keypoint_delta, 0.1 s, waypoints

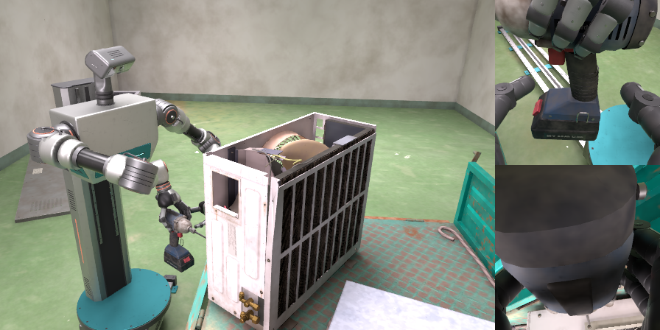R -274 849 1386, 34 92 -21, 67 -7 74, 57, tips 0 -40 145, 23 29 147, 0 34 147, -23 33 147. L -235 880 1454, -64 17 -75, -76 -1 65, 76, tips 0 48 145, 23 -102 130, 0 -45 146, -23 -102 129. Base. Camera 1583, 0 39 92, 100 -1 0

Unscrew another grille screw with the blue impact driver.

R502491497508501514488503492t500535490i500485496m500481496r500481496 L471507448491499507507499494t500505500i500500500m500494500r500500500 B500500500
